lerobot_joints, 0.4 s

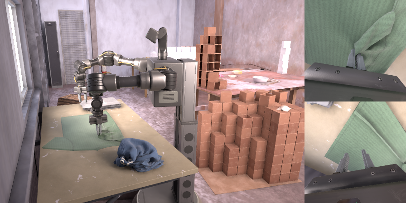R joints 102 29 -120 62 -76 22 54, 628 -371 951, -4 0 -100, -92 38 4, 39. L joints 91 5 -112 96 -68 -1 -75, 478 49 843, 0 -1 -100, -97 -26 0, 4. Torso joints 737. Base. Camera 331 1533 1467, -13 -95 -27, -99 14 0
{"right_j1.pos": 102.4, "right_j2.pos": 29.3, "right_j3.pos": -119.9, "right_j4.pos": 61.9, "right_j5.pos": -75.9, "right_j6.pos": 21.7, "right_j7.pos": 54.3, "right_grip.pos": 35, "left_j1.pos": 90.8, "left_j2.pos": 5.2, "left_j3.pos": -112.0, "left_j4.pos": 95.5, "left_j5.pos": -67.7, "left_j6.pos": -1.4, "left_j7.pos": -74.9, "left_grip.pos": 4, "t1.pos": 737.5, "forward.pos": 0.0, "left.pos": 0.0, "turn_left.pos": 0.0}

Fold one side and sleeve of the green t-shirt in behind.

{"right_j1.pos": 102.4, "right_j2.pos": 29.3, "right_j3.pos": -119.9, "right_j4.pos": 62.0, "right_j5.pos": -75.9, "right_j6.pos": 21.6, "right_j7.pos": 54.4, "right_grip.pos": 35, "left_j1.pos": 91.1, "left_j2.pos": 5.6, "left_j3.pos": -111.6, "left_j4.pos": 87.1, "left_j5.pos": -67.9, "left_j6.pos": 8.8, "left_j7.pos": -83.2, "left_grip.pos": 0, "t1.pos": 737.4, "forward.pos": 0.0, "left.pos": 0.0, "turn_left.pos": 0.0}
